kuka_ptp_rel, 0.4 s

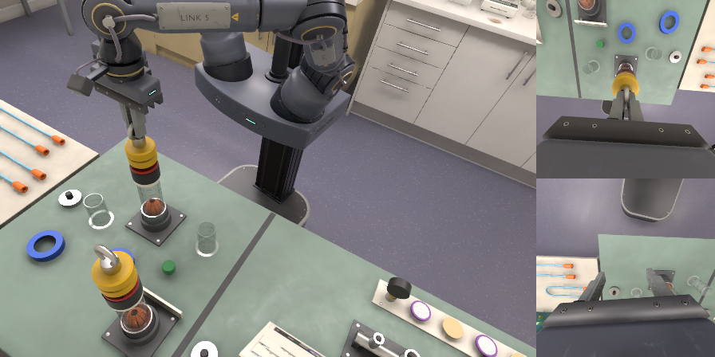R joints -26 27 -12 101 -16 59 8, 442 -130 242, 0 0 -100, -29 96 0, 74. L joints -5 47 33 63 -40 88 -133, 557 70 317, 0 0 -100, 16 -99 0, 9. Torso joints 572. Camera 824 531 762, -58 -34 -74, -61 78 12

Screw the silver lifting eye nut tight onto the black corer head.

L: PTP_REL {A1 1.03, A2 0.59, A3 2.41, A4 -0.27, A5 -1.41, A6 1.10, A7 -15.96}
L: GRIP(48.6)
